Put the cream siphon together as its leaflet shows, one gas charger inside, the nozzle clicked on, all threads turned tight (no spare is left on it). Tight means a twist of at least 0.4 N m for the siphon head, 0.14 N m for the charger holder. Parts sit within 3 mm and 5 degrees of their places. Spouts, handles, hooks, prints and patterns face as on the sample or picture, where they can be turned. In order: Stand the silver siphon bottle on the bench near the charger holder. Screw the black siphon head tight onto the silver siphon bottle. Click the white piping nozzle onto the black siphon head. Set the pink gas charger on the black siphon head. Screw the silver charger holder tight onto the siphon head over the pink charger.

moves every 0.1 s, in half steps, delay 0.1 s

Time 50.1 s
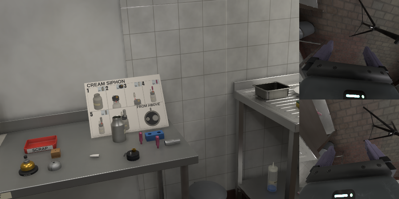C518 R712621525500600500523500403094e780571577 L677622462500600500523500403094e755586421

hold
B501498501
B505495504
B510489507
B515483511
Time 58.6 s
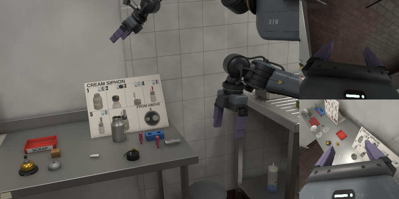C518 R460538592426562526533500594094e551456624 L555606475483598493537500407094e647585469

L462440515473576527500
L463442517468576528500
L464442521465574527500
L464440526464572526500
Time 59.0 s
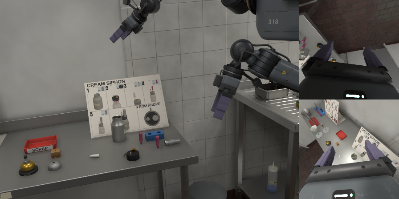C518 R460538592426562526533500594094e551456624 L546592479457590489481479404094e647585466

L465440530462572525500
L469442535459572525500
L471442538457570526500
L470442541455568527500
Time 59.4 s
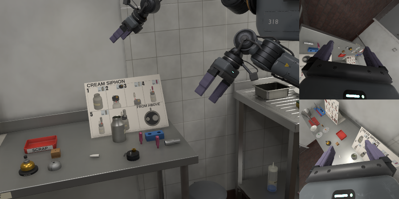C518 R460538592426562526533500594094e551456624 L539579486435576493443446439094e646584462

L473446544454566528500
L476448549452564530500
L477452551451562531500
L479456552450562533500
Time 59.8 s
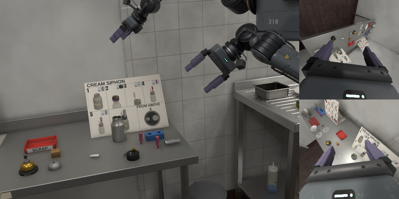C518 R460538592426562526533500594094e551456624 L533566497419559506441419496094e641580452

L484460553449560535500e458420390
L488464555449558535500e462418409
L492470557448558537500e467420427
L494474556448556540500
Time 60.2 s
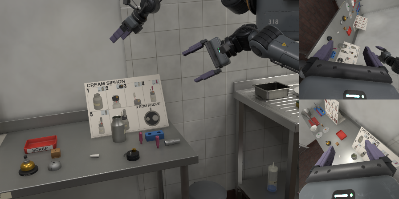C518 R460538592426562526533500594094e551456624 L530558510413542525475418551094e631563430

L498480556450554543500
L502482558451552545500
L507488554451550548500
L508492556452550550500
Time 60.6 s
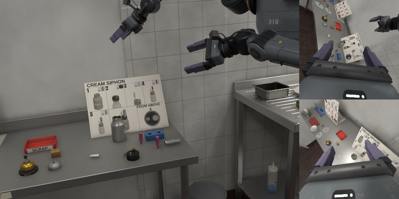C518 R460538592426562526533500594094e551456624 L530554522416527547527445579094e625549420

L504496561453550551500
L500496564457546550500
L486492562469534539500
L477488556480522524500
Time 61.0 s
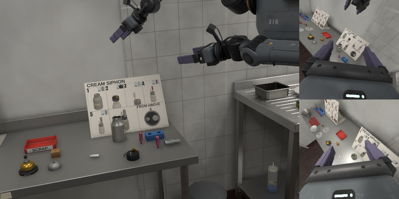C518 R460538592426562526533500594094e551456624 L531553536429516568568490573094e618540420

L482490533491510511500
L494496509
hold
hold
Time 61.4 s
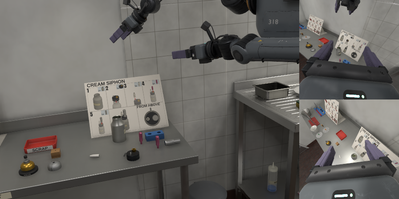C518 R460538592426562526533500594094e551456624 L528551542432515572573500568094e612537425

hold
R500502500 L500504500
R500508500e500508500 L500510500e502510499
R500516500e502516499 L500516500e502518499
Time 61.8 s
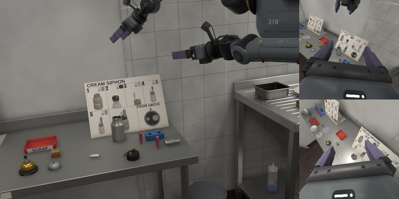C518 R460539592426562526533500594094e551456624 L528552542432515572573500569094e612537425

R500524500e502524499 L502522499e502524499
R500528500e500528500 L500526500e500528500
R500534500e500534500 L500534500e500534500
R500540500e500540500 L500540500e500540500
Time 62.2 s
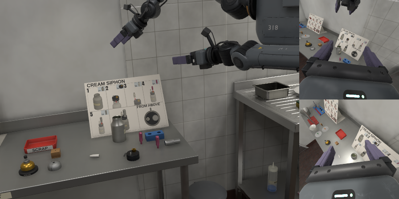C518 R460544592426562526533500594094e551461624 L528557542432515572573500569094e612543425

R502544499e500544500 L500544500e500544500
R500548500e498546501 L500548500e501546502
R500552500e496546501 L500552500e503546500
R500546500e497542500 L500546500e501544502
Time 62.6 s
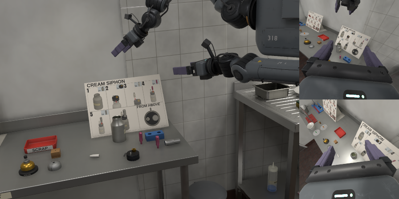C518 R460555592426562526533500594094e551471624 L528568542432515572573500568094e612552425

R500538500e502538499 L500538500e500540500
R500540500e500540500 L500540500e500540500
R500542500e498542501 L500542500e500540500
R500538500e501540502 L500540500e500538500
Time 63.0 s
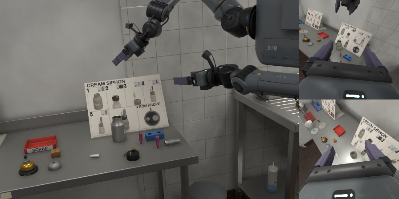C518 R460565592426562526533500594094e550480624 L528578542432515572573500569094e612562425

R500538500e503538500 L500540500e500540500
R500540500e500540500 L500542500e500542500
R500540500e500540500 L500540500e500540500
R500538500e503538500 L499536498e500538500
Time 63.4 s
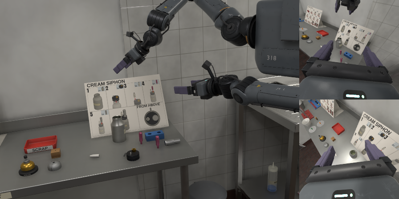C518 R460574592426562526533500594094e550490624 L528587542432515572573500569094e612571425

R500540500e500540500 L500540500e500540500
R500540500e500540500 L500540500e500540500
R500538500e500540500 L500538500e500540500
R500538500e503538500 L500538500e500538500
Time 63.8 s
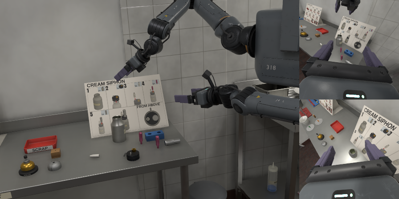C518 R460583592426562526533500594094e550498624 L528596542432515572573500569094e612580425

R500542500e500540500 L500542500e500540500
R500542500e500540500 L500542500e500542500
R500540500e501540502 L500540500e500540500
R500538500e501540502 L500538500e500538500
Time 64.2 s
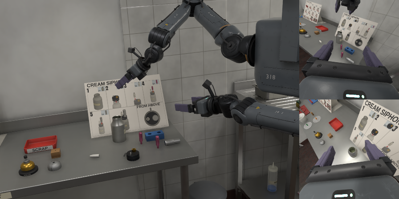C518 R460592592426562526533500594094e550507624 L528605542432515572573500569094e612589425

R500540500e500540500 L500540500e500540500
R500540500e500540500 L500540500e500540500
R500538500e502538499 L500538500e500540500
R500540500e500540500 L500540500e500540500
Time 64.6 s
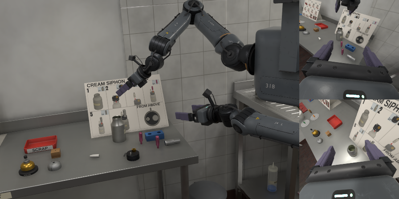C518 R460601592426562526533500594094e550517624 L528614542432515572573500569094e612598425

R500542500e498542501 L500542500e500542500
R500540500e500540500 L500538500e500540500
R500538500e502538499 L500538500e500538500
R500538500e500540500 L500540500e500540500
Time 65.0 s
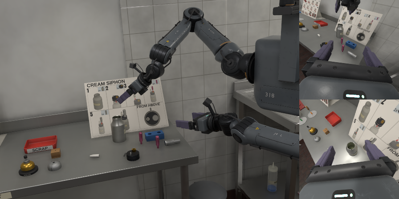C518 R460610592426562526533500594094e550526624 L528622542432515572573500569094e612607425

R500540500e500540500 L500540500e500540500
R500542500e500540500 L500540500e500540500
R500540500e501540502 L500538500e500540500
R500538500e501540502 L500538500e500538500
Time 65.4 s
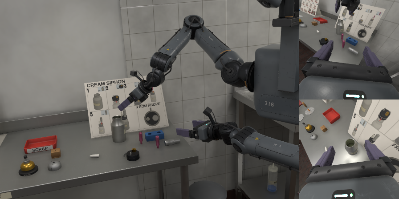C518 R460619592426562526533500594094e550534624 L528632542432515572573500569094e612616425

R500540500e500540500 L500542500e500540500
R500540500e500540500 L500542500e500540500
R500540500e500540500 L500540500e500540500
R500538500e500538500 L500538500e500540500
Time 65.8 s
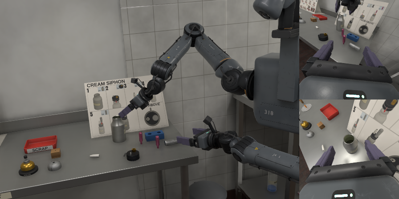C518 R460628592426562526533500594094e550544624 L528641542432515572573500569094e612625425

R500536500e502538499 L500536500e500538500
R500532500e504536499 L500532500e499534498
R500526500e506532501 L500526500e499530498
R500518500e503522500 L500518500e499522498
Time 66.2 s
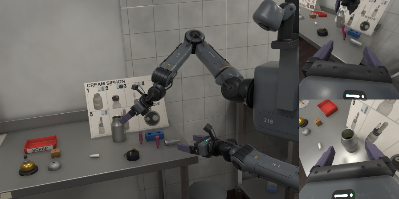C518 R460635592426562526533500594094e551552624 L528648542432515572573500569094e612633425

R500512500e500512500 L500510500e500512500
Re500506500 L500506500
hold
L500502500
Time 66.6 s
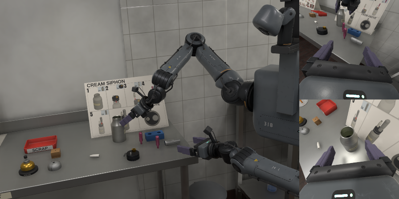C518 R460637592426562526533500594094e551555624 L528650542432515572573500569094e612637425

hold
hold
hold
hold
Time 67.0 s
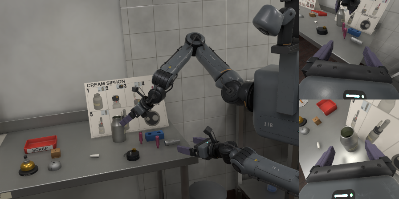C518 R460637592426562526533500594094e551555624 L528650542432515572573500569094e612637425

hold
hold
hold
hold
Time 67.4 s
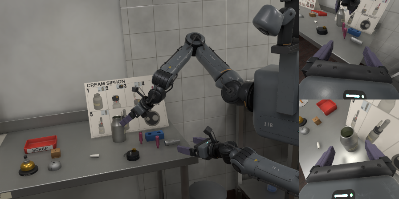C518 R460637592426562526533500594094e551555624 L528650542432515572573500569094e612637425

hold
R484518504
R468534511
R461538514
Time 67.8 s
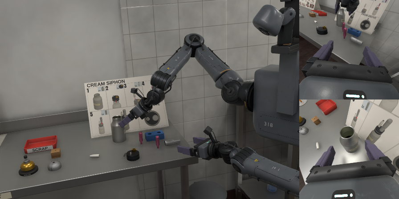C518 R457640593426562526533500594094e550557624 L528650542432515572573500569094e612637425

R461538514
R462534512
R467528512500500500460
R481518508500500500460
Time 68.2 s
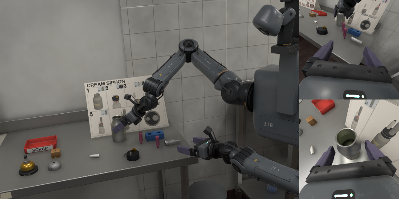C518 R449648596426562526533500594094e544563624 L528650542432515572573500569094e612637425

R494506502500498500460
R500500500500498500460
R502498499500500500460
R502500499500500500490
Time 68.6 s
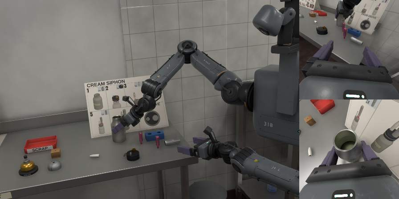C518 R447649597426562525532500595070e543564625 L528650542432515572573500569094e612637425

R500500500500500500490
R500500500500500500490
hold
hold
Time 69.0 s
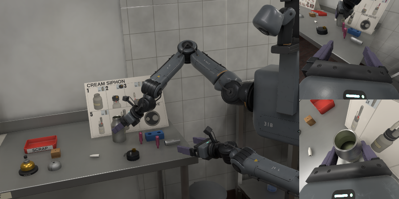C518 R447649597426562525532500595070e543564625 L528650542432515572573500569094e612637425

hold
hold
R501472492502496496500
R502444482503492490500
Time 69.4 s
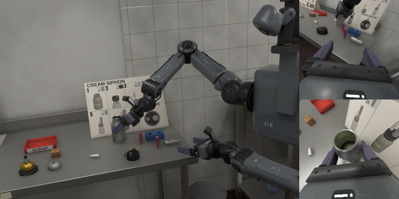C518 R447649596426563525532499595070e543564625 L528650542432515572573500569094e612637425

R503424470507480483500
R510418463513468473500
R517420458515456467500
R522430455516448464500
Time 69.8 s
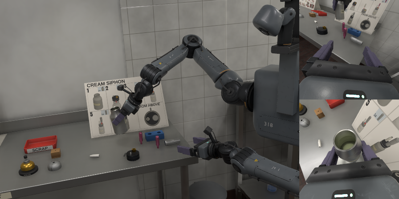C518 R449633589434574517512489599070e547557623 L528650542432515572573500569094e612637425

R526440454515442462500
R530446453510438463500
R535450453507434465500
R542458452504430468500e500482483
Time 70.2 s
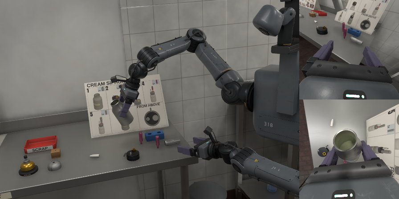C518 R456621579455589498464483592070e551550619 L528650542432515572573500569094e612637425

R549468455499428471500e493496493
R553478457494428475500e493496490
R557490459490428475500e496492488
R562500463486426478500e497494490
